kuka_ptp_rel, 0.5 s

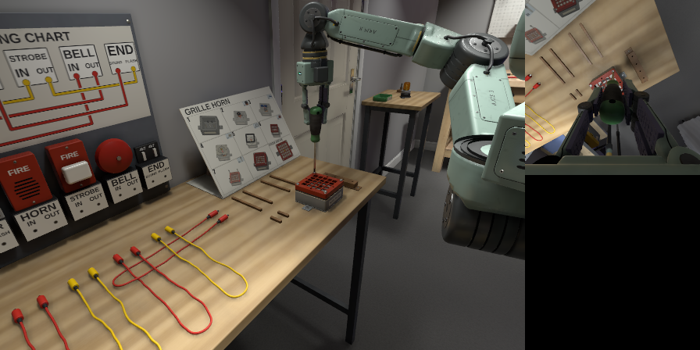R joints 65 119 -73 89 -60 106 54, 692 -109 232, -1 0 -100, -36 -93 1, 31. Torso joints 615. Base. Camera 130 483 449, 73 -52 -44, -60 -80 -6

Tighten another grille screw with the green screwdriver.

PTP_REL {A1 0.05, A2 -0.42, A3 0.17, A4 -0.21, A5 -0.50, A6 0.39, A7 60.39}
GRIP(21.8)
